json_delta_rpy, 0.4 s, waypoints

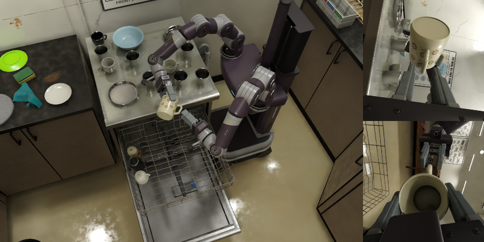R 533 147 982, -3 96 -29, -27 27 93, 78. L 487 232 973, 40 -91 10, 0 11 99, 30. Base. Camera 752 1006 2241, -16 -50 -85, -95 31 0

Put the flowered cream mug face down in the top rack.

{"right": {"position": {"x": 0.0, "y": -0.7, "z": 0.8}, "rotation": {"roll": 0.3, "pitch": -0.1, "yaw": 0.0}, "grip": 0.72}, "left": {"position": {"x": 14.7, "y": -33.1, "z": 6.4}, "rotation": {"roll": 0.1, "pitch": -0.4, "yaw": 0.0}}}
